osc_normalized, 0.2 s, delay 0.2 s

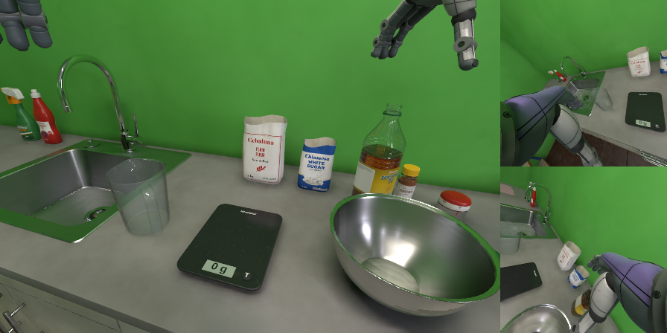R 410 -421 1283, 4 6 -100, 98 -18 3, 96, tips 15 -24 116, 21 119 115, 4 121 116, -13 120 113. L 420 17 1314, 0 0 -100, -100 0 0, 96, tips 15 12 123, 21 -106 124, 4 -106 125, -13 -107 122. Camera 179 -41 1307, 79 -40 -45, -45 -89 0

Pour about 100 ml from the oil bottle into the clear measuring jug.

[-0.002, -0.032, -0.046, 0.063, -0.064, -0.205, -1.00, 0.000, 0.051, 0.025, 0.000, -0.017, 0.009, 0.000, -0.017, 0.006, 0.000, 0.000, 0.000, 0.000, 0.000, 0.000, 0.000, 0.000, 0.000, -1.00, 0.000, 0.000, 0.000, 0.000, 0.000, 0.000, 0.000, 0.000, 0.000, 0.000, 0.000, 0.000]
